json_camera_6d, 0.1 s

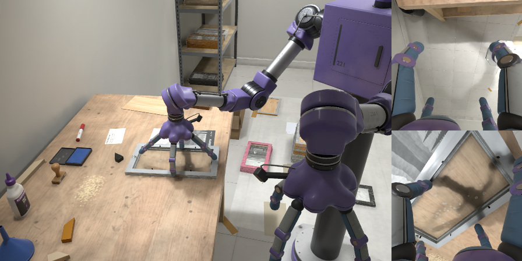R -72 109 1363, 1 85 53, -14 53 -84, 155, tips 0 -88 179, 146 0 157, 0 86 178, -147 0 157. L 244 210 705, 9 86 50, -55 -38 74, 195, tips 0 110 179, 110 0 179, 0 -110 179, -110 0 179. Camera 855, -4 -84 -54
{"right": {"position": [-0.072, 0.109, 1.363], "rotation": [0.990, 0.070, -0.126, -0.144, 0.527, -0.837], "gripper": 0.155, "thumb": [0.000, -0.088, 0.179], "index": [0.146, 0.000, 0.157], "middle": [0.000, 0.086, 0.178], "ring": [-0.147, 0.000, 0.157]}, "left": {"position": [0.244, 0.210, 0.705], "rotation": [-0.827, 0.345, -0.444, -0.555, -0.377, 0.742], "gripper": 0.195, "thumb": [0.000, 0.110, 0.179], "index": [0.110, 0.000, 0.179], "middle": [0.000, -0.110, 0.179], "ring": [-0.110, 0.000, 0.179]}}

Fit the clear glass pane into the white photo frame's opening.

{"right": {"position": [-0.072, 0.109, 1.362], "rotation": [0.990, 0.070, -0.126, -0.144, 0.527, -0.837], "gripper": 0.156, "thumb": [0.000, -0.090, 0.179], "index": [0.146, 0.000, 0.157], "middle": [0.000, 0.090, 0.178], "ring": [-0.146, 0.000, 0.157]}, "left": {"position": [0.244, 0.210, 0.705], "rotation": [-0.827, 0.345, -0.444, -0.555, -0.377, 0.742], "gripper": 0.195, "thumb": [0.000, 0.110, 0.179], "index": [0.110, 0.000, 0.179], "middle": [0.000, -0.110, 0.179], "ring": [-0.110, 0.000, 0.179]}}
